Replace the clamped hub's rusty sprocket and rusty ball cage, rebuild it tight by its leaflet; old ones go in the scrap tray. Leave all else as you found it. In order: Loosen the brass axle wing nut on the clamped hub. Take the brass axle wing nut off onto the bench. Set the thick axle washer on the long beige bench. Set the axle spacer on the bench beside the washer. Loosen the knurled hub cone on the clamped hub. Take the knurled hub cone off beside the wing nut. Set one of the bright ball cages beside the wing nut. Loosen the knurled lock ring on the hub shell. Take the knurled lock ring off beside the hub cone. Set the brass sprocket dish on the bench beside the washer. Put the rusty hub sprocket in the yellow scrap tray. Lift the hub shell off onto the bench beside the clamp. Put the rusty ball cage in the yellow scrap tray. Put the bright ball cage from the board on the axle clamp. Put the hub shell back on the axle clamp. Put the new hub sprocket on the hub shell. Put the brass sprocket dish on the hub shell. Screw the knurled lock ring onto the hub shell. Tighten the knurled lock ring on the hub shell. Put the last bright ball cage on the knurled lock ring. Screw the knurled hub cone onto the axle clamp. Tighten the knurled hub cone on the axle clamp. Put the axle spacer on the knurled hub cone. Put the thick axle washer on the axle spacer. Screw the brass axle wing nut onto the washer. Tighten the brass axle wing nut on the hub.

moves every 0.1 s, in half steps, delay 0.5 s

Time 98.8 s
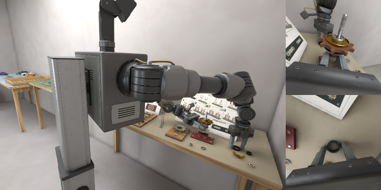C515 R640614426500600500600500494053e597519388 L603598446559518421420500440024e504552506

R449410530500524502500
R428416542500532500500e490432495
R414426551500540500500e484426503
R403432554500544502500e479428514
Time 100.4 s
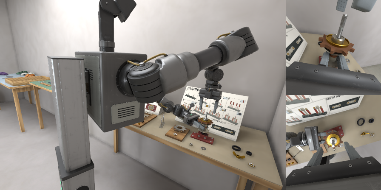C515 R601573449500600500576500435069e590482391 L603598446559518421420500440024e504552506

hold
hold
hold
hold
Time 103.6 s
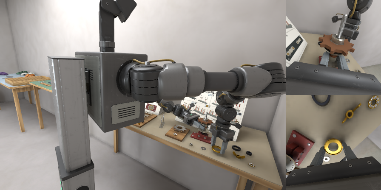C515 R608616417500600500529500404056e602513366 L603598446559518421420500440024e504552506

hold
hold
hold
R498486500
R498460500
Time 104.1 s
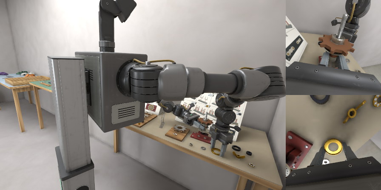C515 R608618417500600500529500404056e602514366 L603598446559518421420500440024e504552506

R500432500
R500412500e497442484
R500404500e493432487
R500402500
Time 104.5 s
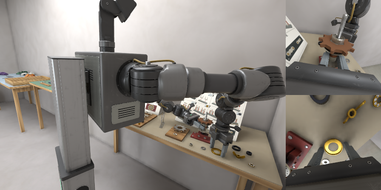C515 R608617417500600500529500404067e602514366 L603598446559518421420500440024e504552506

R500402502
R500400504
R497404518500494500533
R491406541500484500500
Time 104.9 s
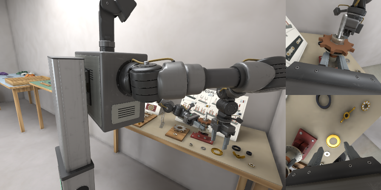C515 R608603417500600500529500404067e601506364 L603598446559518421420500440024e504552506

R484420573498472500500
R478440605498462500500
R475460614500458502500e469464610
R475472610500458500500e467474606
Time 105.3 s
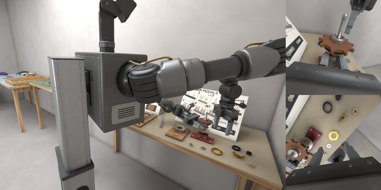C515 R608583417500600500529500404067e599494361 L603598446559518421420500440024e504552506

R481496583500468500500e475494582
R488532553500480500500e490520555
R496564526502490500500
R499586510
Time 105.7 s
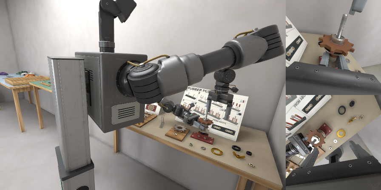C515 R604569433500600500548500412100e595484372 L603598446559518421420500440024e504552506

R500588500
R500576498500500500500
R500548500500500500470
R498522500
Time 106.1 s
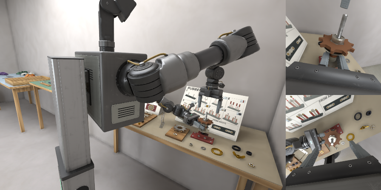C515 R601570448500600499565500424100e590482389 L603598446559517421420500440024e504552506

R500504500
hold
hold
hold
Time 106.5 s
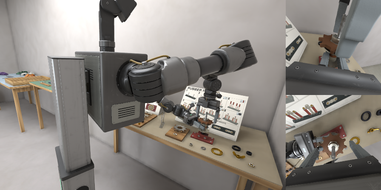C515 R601587449500600500565500424100e593494393 L603598446559518421420500440024e504552506

hold
hold
R500488500
R500478500
R500470500
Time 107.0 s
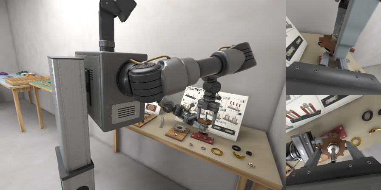C515 R601588449500600500565500424081e593495392 L603598446559518421420500440024e504552506

R498470500
R498480500
hold
R500498500
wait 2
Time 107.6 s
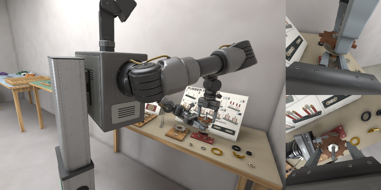C515 R601585449500600500565500424081e593493392 L603598446559518421420500440024e504552506

L500500500500500500526
hold
hold
hold
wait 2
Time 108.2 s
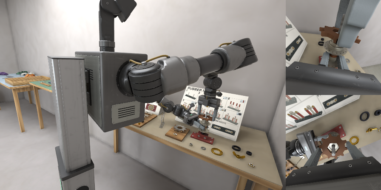C515 R601582449500600500565500424081e592491392 L603598446559518421420500440024e504552506

R500486500 L493498507
R500468500 L482494521
R498444500 L473492536
R496426500 L466490543504500502500
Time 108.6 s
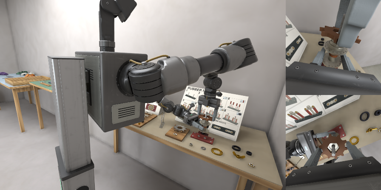C515 R601582449500600500565500424081e592491392 L603598446559518421420500440050e504552506

R498424502 L464490547511500507500
R498436500 L464490547521500514500
R500460498 L466494545526500520500
R502480498 L466496545530500524500
L455490533526496520500
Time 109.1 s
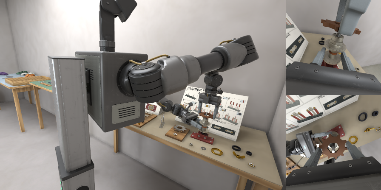C515 R601577449500600500565500424081e592488391 L600597450559518421420500440050e502551511

L437476505515490511500
L416464477506482504500
L397454464504478504500e445456556
Re496492500 L387448457504474504500
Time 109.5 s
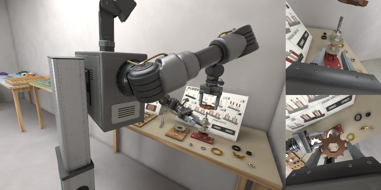C515 R601564449500600500565500424081e589480390 L592595460557535425420500440050e498534524

R498498500 L385448455504474504500
L399452460502478502500
L422466470500484502500
L453480482500490502500
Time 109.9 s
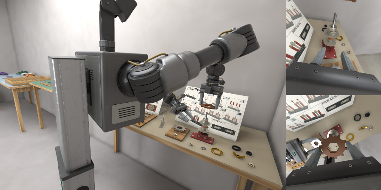C515 R601564449500600500565500424081e589480390 L582592461559546433425500434050e493523531

hold
L496498498
hold
hold
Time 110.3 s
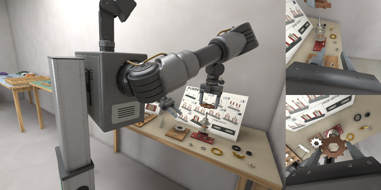C515 R601564449500600500565500424081e589479390 L557581453569549447439501421050e483516540

hold
B500500503
B500500508
B500500514
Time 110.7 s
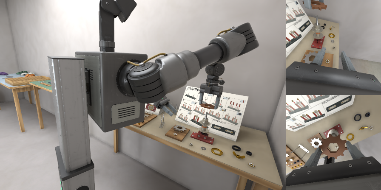C515 R601564449500600500565500424081e589479390 L554579451570550449441500419050e483515540

B500500519
B500500525
R498498502 B500500531
L498500502 B500500537
B500500542
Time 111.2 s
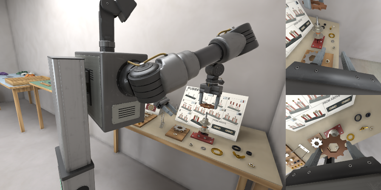C515 R600564451500600500566500425081e589479393 L553579452571550450442500418050e480515541

R498498502 B500500547
B500500551
B500500556
B500500560
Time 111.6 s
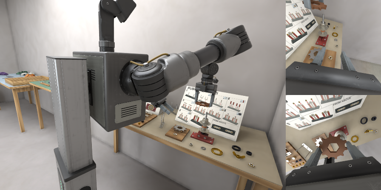C515 R596564462500600500572500430081e589479404 L549579460574550455449500414050e468515542

R498498500500498500500 B500500566
B500500570
L496498500 B500500572
B500500575
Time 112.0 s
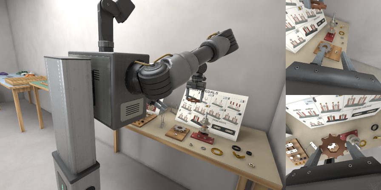C515 R587564478500600500580500440081e588479419 L541579471579550464459500409050e453515543

B500500578
B500500582
L500500500 B500500585
R498498500 B500500587
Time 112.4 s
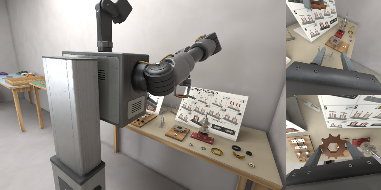C515 R568564505500600500591500458081e579479450 L524579488585550482479500402050e419515539

B500500588
B500500589
B500500590
B500500591
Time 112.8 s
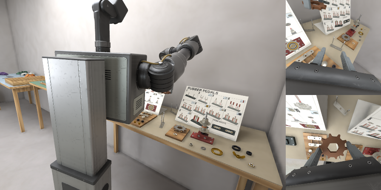C515 R541564528500600500598500480081e564479477 L502579501587550502502500400050e387515527

L498498498500498500500 B500500591
B500500590
B500500591
B500500589
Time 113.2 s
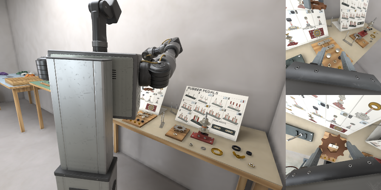C515 R510564544500600499600500502081e547479497 L478579509584550521524500403050e364515512

L502500498 B500500589
B500500586
B500500584
B500500582
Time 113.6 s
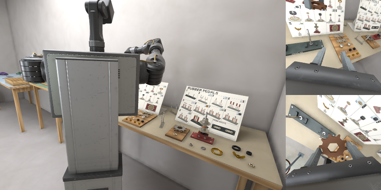C515 R471564554500600499596500528081e519479518 L449579512576550542549500413050e338515485

B500500579
B500500576
B500500572
B500500569
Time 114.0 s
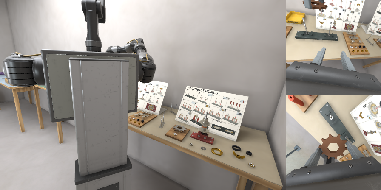C515 R432564553500600500586500551081e487479530 L421579507563550560569500428050e321515453

B500500565
B500500561
B500500556
R502498500 B500500551
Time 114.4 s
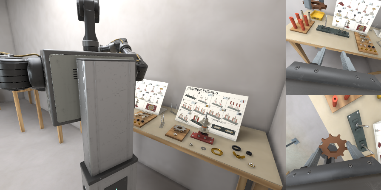C515 R393564542500600500570500571081e449479534 L395579495545550574585500448050e311515414

B500500545
L502500502 B500500541
B500500536
R502498500 B500500531
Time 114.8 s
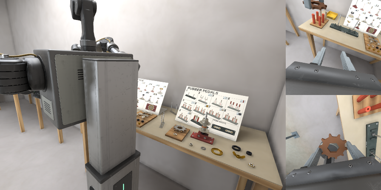C515 R371564530500600500557500582081e431479532 L380579484533550580593500463050e310515394

R502498500 L502498500500502500500 B500500524
B500500519
R502498502 B500500513
R504498502 L502500502 B500500508
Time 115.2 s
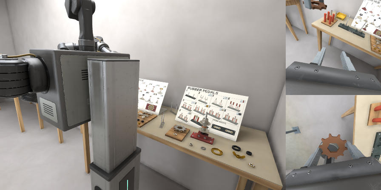C515 R354564518500600500546500589081e413479528 L369579473521550584597500475050e312515374

B502500501
B510500494
B522500484
R496502504500502500500 B535499475
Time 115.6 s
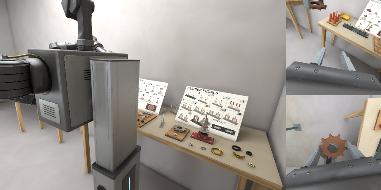C515 R345564510500600500539500592081e404479525 L364579466516550585598500482050e315515364

B545499468
R495506508 B554498464
L500502504 B561498460
B565498456
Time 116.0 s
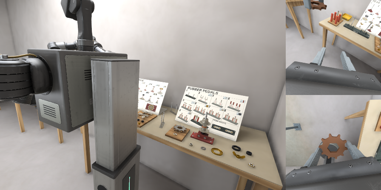C515 R344564510500600500538500592081e402479525 L363578466515550586599500483050e314515364

B566497456
R500500502 B564497456
B561498459
R504496500 B555498465
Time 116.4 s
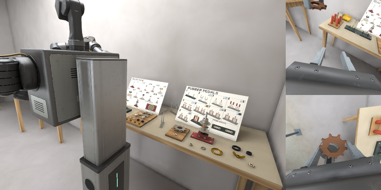C515 R338564527500600500547500588081e397479538 L353579482522550584597500475050e296515384

B546499469
B535499476
R502494494 B523499485
R503494492 L502496494 B510500492
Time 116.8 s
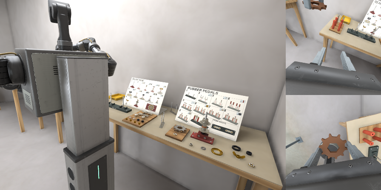C515 R331564558500600500559500581081e391479562 L340579511534550580592500461050e267515426

R503494492
hold
hold
hold
